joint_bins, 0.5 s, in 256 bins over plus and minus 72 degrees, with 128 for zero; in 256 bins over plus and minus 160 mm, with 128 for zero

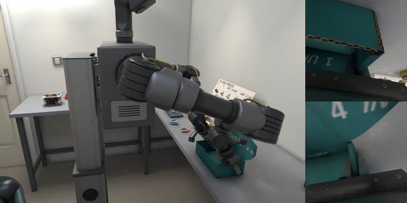R joints 71 15 -108 99 -65 -53 -11, 529 -108 29, 52 -2 -86, 2 -100 3, 13. L joints 74 11 -114 100 -69 -52 3, 518 104 31, 53 4 -85, -5 100 2, 10. Torso joints 810. Base. Camera -1 -820 624, 19 93 -32, 98 -19 0

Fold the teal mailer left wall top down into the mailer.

128 128 128 128 128 128 128 31 127 128 128 127 129 127 127 58 128 128 128 128
